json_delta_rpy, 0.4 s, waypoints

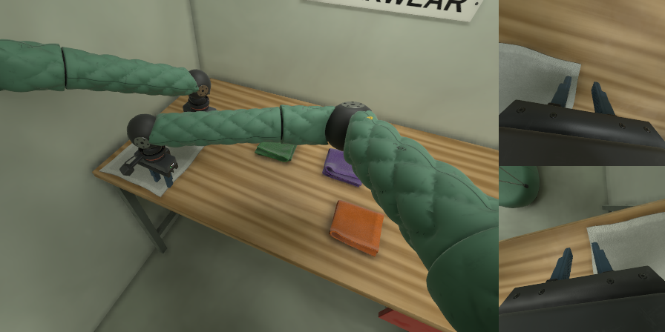R 623 276 883, 2 6 -100, 42 91 6, 37. L 851 179 884, 3 6 -100, -42 -91 -6, 39. Base. Head 0 48. Camera 145 5 1498, 66 0 -75, 0 -100 0

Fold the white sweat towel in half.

{"right": {"position": {"x": 13.0, "y": 25.6, "z": -43.1}, "rotation": {"roll": 0.4, "pitch": -0.4, "yaw": 0.0}}, "left": {"position": {"x": 7.7, "y": 17.4, "z": -43.2}, "rotation": {"roll": 0.2, "pitch": 0.1, "yaw": -0.2}}, "base": {"forward": -0.1, "left": 0.0, "turn_left": 0.0}}
